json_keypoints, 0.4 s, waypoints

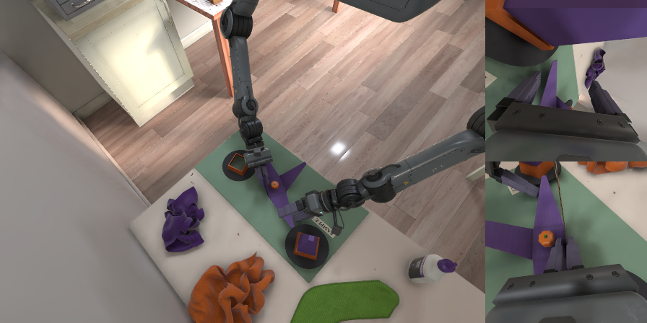R 425 -5 27, 41 66 -63, 89 -45 11, 10. L 464 155 64, 66 -49 -57, 46 -34 82, 94. Base. Camera 677 277 892, -26 -41 -87, -71 70 -11
{"right": {"points": [375.8, -84.1, 102.1, 412.0, 1.6, 24.9, 438.3, -11.7, 28.1]}, "left": {"points": [385.1, 213.0, 132.4, 490.4, 135.1, 110.4, 438.1, 174.0, 17.0]}, "base": [0.0, 0.0, 0.000]}

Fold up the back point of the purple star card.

{"right": {"points": [373.6, -85.0, 97.1, 409.0, -0.4, 18.3, 435.9, -14.0, 21.5]}, "left": {"points": [396.5, 196.1, 158.4, 501.7, 118.2, 136.1, 449.2, 157.1, 42.9]}}
